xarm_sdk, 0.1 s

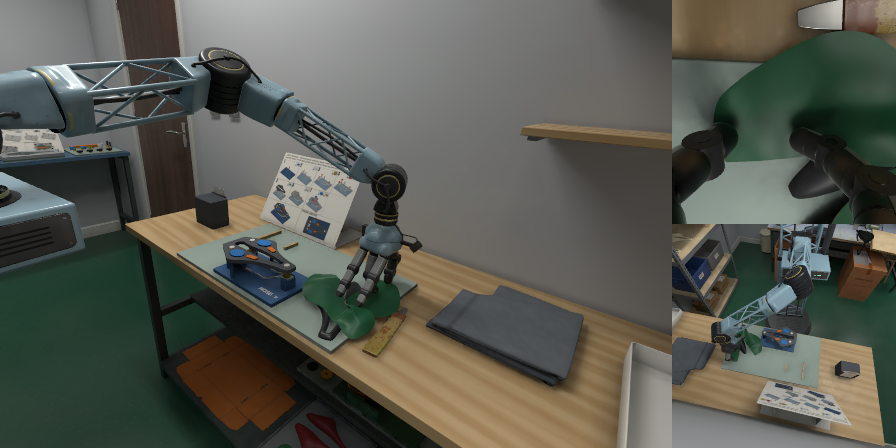R 716 -396 38, -1 1 -100, -99 13 2, 41, tips 0 -50 176, 30 124 158, 0 15 178, -30 125 157. Base. Camera -36 -726 514, 79 50 -36, 55 -84 4
arm.set_servo_cartesian([715.7, -396.3, 38.2, 179.1, 0.5, -97.5])
arm.set_gripper_position(232)
arm.move_thumb(0.0, -50.1, 176.3)
arm.move_index(30.3, 124.0, 157.7)
arm.move_middle(0.0, 14.7, 178.3)
arm.move_ring(-30.3, 124.6, 157.1)
base.move(0.0, 0.0, 0.0)

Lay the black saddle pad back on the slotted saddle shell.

arm.set_servo_cartesian([715.8, -396.3, 32.0, 179.2, 0.5, -97.5])
arm.set_gripper_position(234)
arm.move_thumb(0.0, -50.5, 176.3)
arm.move_index(30.3, 125.3, 156.5)
arm.move_middle(0.0, 14.6, 178.3)
arm.move_ring(-30.3, 123.7, 157.6)
